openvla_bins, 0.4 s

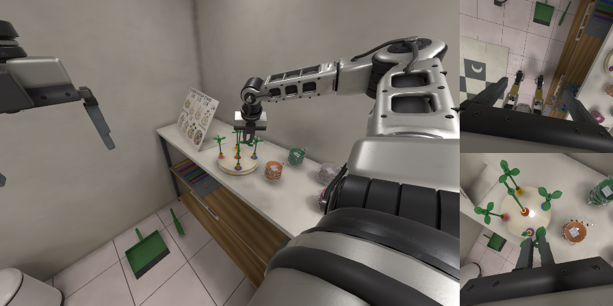R 72 -55 607, 2 58 82, 100 2 -4, 14. L -247 5 221, 0 82 57, 71 -41 58, 110. Base. Head -45 35. Camera 501, 0 -82 -57

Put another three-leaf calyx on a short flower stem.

106 124 144 128 128 128 0 128 128 128 128 128 128 255 128 128 128 128 128
